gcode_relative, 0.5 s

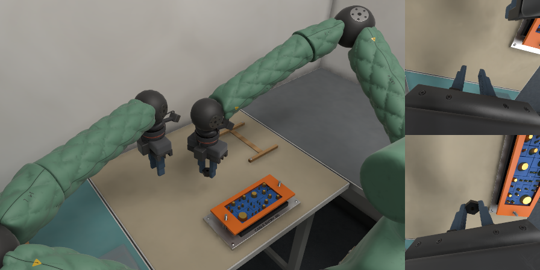R 603 62 911, 0 -1 -100, -95 -30 0, 27. L 666 196 953, 0 0 -100, -100 0 0, 29. Camera -22 534 1653, 64 -47 -61, -60 -80 -1

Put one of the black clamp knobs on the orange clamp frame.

T1 G91 G1 X-117.2 Y33.8 Z-4.1 A-0.1 B-0.2 C2.0 S17.4
T2 G91 G1 X0.0 Y0.1 Z0.0
